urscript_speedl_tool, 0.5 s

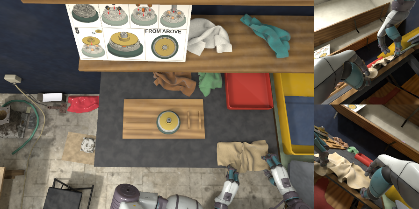R 554 1172 -3, -8 87 49, -12 -49 86, 46, tips 22 25 153, 30 91 155, 6 91 154. L 382 1203 -40, 24 64 73, -20 77 -61, 7, tips 22 -45 153, 30 -72 154, 6 -71 154. Base. Camera 1209, 0 97 26, 100 0 0

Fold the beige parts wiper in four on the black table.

speedl(in_tool([-0.001, -0.013, 0.001, 0.00, 0.00, 0.00]), a=5) # right
rq_move(183) # right
set_thumb([0.000, 0.011, 0.000]) # right
set_index([0.000, -0.016, 0.000]) # right
set_middle([0.000, -0.018, 0.000]) # right
speedl(in_tool([-0.001, -0.007, 0.014, -0.01, 0.04, 0.02]), a=5) # left
rq_move(186) # left
set_thumb([-0.001, 0.024, 0.000]) # left
set_index([0.000, -0.029, 0.001]) # left
set_middle([0.000, -0.034, 0.001]) # left
set_base([0.000, 0.000, 0.000])
